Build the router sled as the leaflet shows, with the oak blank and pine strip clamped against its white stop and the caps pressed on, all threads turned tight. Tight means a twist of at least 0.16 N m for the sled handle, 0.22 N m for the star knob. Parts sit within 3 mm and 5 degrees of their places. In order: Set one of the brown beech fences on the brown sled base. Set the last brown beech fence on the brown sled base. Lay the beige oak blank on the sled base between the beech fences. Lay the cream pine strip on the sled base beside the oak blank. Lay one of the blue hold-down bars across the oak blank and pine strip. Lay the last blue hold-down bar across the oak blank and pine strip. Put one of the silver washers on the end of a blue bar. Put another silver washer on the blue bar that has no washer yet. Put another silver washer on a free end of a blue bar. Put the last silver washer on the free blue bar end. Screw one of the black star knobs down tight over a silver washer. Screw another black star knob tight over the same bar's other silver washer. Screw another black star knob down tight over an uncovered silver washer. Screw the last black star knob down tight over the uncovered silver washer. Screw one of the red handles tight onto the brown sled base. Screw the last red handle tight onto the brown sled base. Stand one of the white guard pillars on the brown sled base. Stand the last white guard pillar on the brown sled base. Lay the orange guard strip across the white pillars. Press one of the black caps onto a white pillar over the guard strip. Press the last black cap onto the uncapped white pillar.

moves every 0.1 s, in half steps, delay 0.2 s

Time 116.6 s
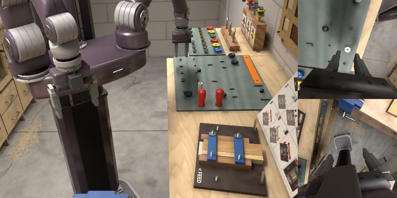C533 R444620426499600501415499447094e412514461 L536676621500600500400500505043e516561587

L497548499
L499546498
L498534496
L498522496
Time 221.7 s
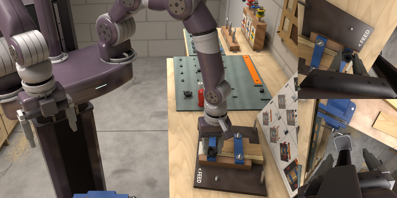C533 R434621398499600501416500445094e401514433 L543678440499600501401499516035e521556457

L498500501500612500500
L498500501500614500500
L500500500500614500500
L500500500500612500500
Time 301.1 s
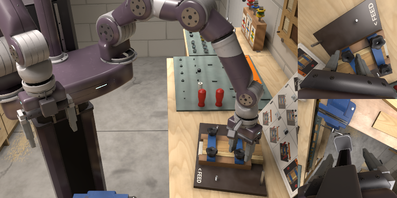C533 R434621398499600501416499445094e401514433 L565678435499600501421499562049e529565458

L498498501499386498500
L498498501500392500500
L497498499500406500500
L497498499500428500500
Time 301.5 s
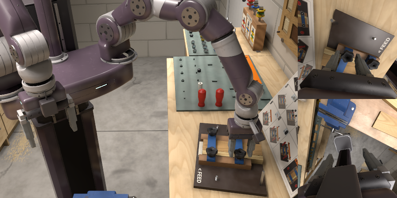C533 R434621398499600501416499445094e401514433 L565678435499600500402499481049e530565458

L496498502500460500500
L498498501502486499460
L498498501502498499460
L498496501500500500463
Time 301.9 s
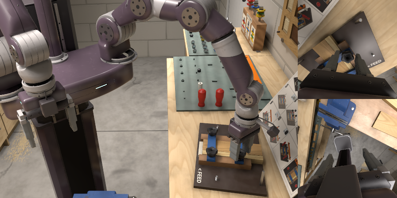C533 R434621398499600501416499445094e401514433 L565678435499600501419499441049e530565458

hold
hold
hold
hold
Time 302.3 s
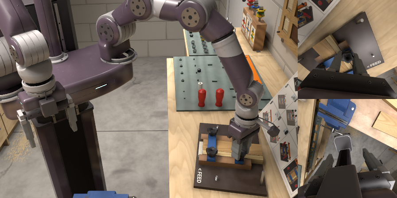C533 R434621398499600501416499446094e401514433 L565678435499600501420500440035e530565458

L498498501499530498500
L498498501500562500500
L498500501500586500500
L498500501500602500500
L498500501500612500500
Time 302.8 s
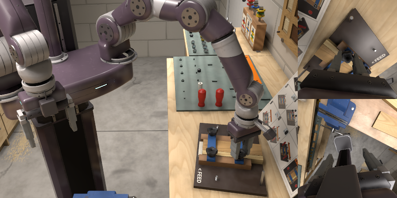C533 R434621398499600501416500445094e401514433 L565678435499600501403499477035e529565458

L498500501498614501500
L498500501500612500500
L498500501500612500500
L498500501501614502500
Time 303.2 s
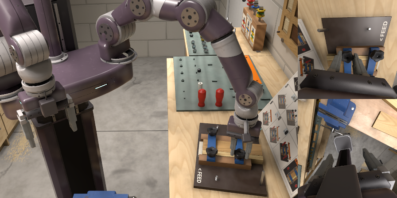C533 R434621398499600501416500445094e401514433 L565678435500600501418499558035e529565458

L498500501501612502500
L498500501501612502500
L498500501501612502500
L498500501501614502500
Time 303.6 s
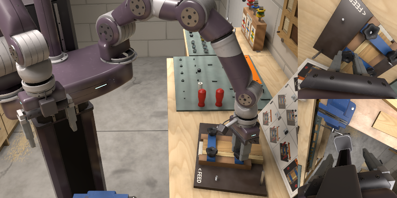C533 R434621398499600501416500445094e401514433 L565678435500600500490500599035e529565458

L498500501501614502500
L498500501501614502500
L498500501501612502500
L498500501501614502500
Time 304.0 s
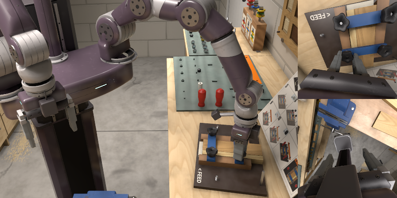C533 R434621398499600501416500445094e401514433 L565678435499600500569500573035e530565458

L498500501502612499500
L498500501502612499500
L498500501502612499500
L498500501502612499500
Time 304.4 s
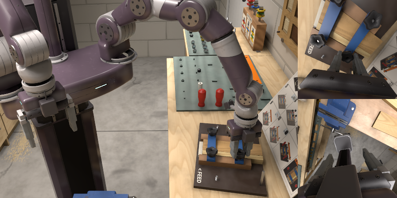C533 R434621398499600501416499445094e401514433 L565678435499600500600501495035e530565458

L498500501502612499500
L498500501502614499500
L498500501502614499500
L498500501500612500500
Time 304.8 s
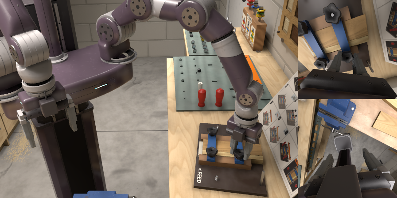C533 R434621398499600501416499445094e401514433 L565678435499600500562501421035e530565458

L498500501500610500500
L498500501500594500500
L498500501500572500500
L498500501500540500500
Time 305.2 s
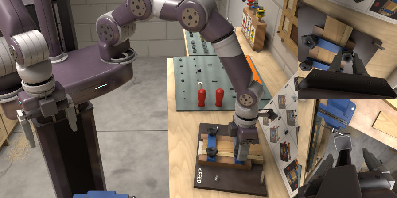C533 R434621398499600501416500446094e401514433 L565678435499600500487500401035e530566458

hold
hold
L498500501500500500514
hold
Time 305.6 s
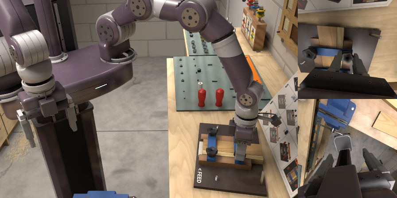C533 R434621398499600501416500445094e401514433 L565678435499600500469500405035e530566458

hold
hold
L496496502499494498500
L496496502499470498500
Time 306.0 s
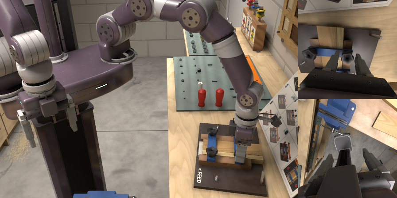C533 R435621398499600501416499445094e401514433 L565679435499600501469500405049e530566458

L497496499500444500500
L497496499500416500500
L498498501502396499500
L498498501500390500500
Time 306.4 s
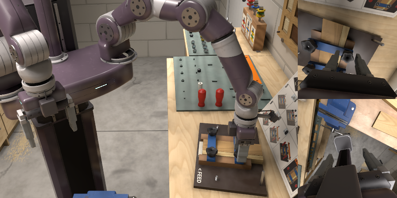C533 R434621398499600501416499445094e401514433 L565678435499600500509500400049e530565458

L498498501500388500500
L498498501500386500500
L498498501500386500500
L498498501500388500500
